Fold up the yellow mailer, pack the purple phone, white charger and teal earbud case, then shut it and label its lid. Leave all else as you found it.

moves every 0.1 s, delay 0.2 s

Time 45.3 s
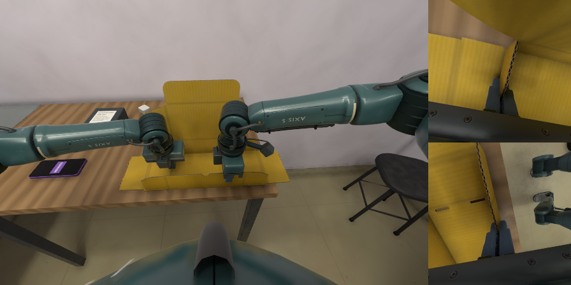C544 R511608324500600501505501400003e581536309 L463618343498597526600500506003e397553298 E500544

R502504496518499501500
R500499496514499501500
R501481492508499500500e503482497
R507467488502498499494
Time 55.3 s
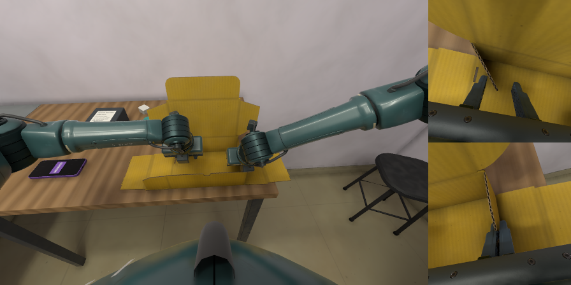C544 R522616348497585553600500506003e585529307 L477613350497590543600500507045e407553303 E500544

L473500478494500499469
L465501466491500499500
L466501462489500499481
L463501463490500500500
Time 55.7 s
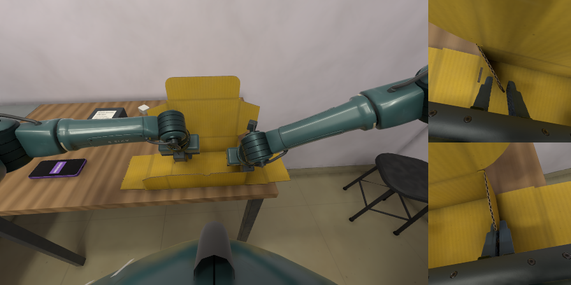C544 R522616348497585553600500506003e586529307 L472613347498592538600500507021e405553302 E500544

L458501467493500500492
L453501471496500500500
L453501473498499500500
L464501467499494499500
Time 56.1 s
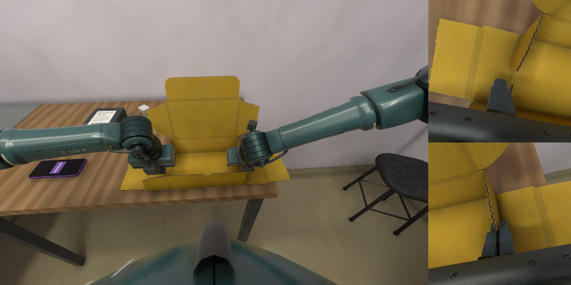C544 R522616348497585553600500507003e586529307 L455613332498596527600500507000e390551292 E500544

L482500461499489497500
L509500467500488497500
L528500482500491498500
L525501506500495499500
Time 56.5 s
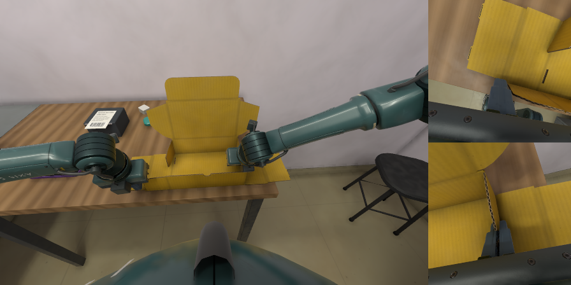C544 R522616348497585553600500507003e586529307 L443613318499597526598497518000e376549275 E500544

L512501526
L508500534e513496518
L513499533e517496521
L521500528e521500523
